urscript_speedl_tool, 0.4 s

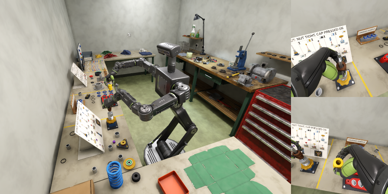R -360 621 1272, 9 87 -49, -99 1 -17, 31, tips 15 21 124, 24 67 125, 6 68 125, -10 43 56, -22 42 51. L -325 699 1021, -17 87 46, 94 1 34, 31, tips 15 -21 124, 24 -67 126, 6 -67 126, -10 -40 61, -21 -40 55. Base. Camera 929, 0 51 86, 100 0 0

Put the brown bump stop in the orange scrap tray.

speedl(in_tool([0.000, 0.000, 0.000, 0.00, 0.00, 0.00]), a=5) # right
rq_move(211) # right
set_thumb([0.000, 0.000, 0.000]) # right
set_index([0.000, 0.000, 0.000]) # right
set_middle([0.000, 0.000, 0.000]) # right
set_ring([0.000, 0.000, 0.000]) # right
set_little([0.000, 0.000, 0.000]) # right
speedl(in_tool([0.095, 0.001, -0.167, 0.00, 0.00, 0.00]), a=5) # left
rq_move(212) # left
set_thumb([0.000, 0.000, 0.000]) # left
set_index([0.000, 0.000, 0.000]) # left
set_middle([0.000, 0.000, 0.000]) # left
set_ring([0.000, -0.002, -0.008]) # left
set_little([-0.001, -0.003, -0.006]) # left
set_base([0.000, 0.000, 0.000])
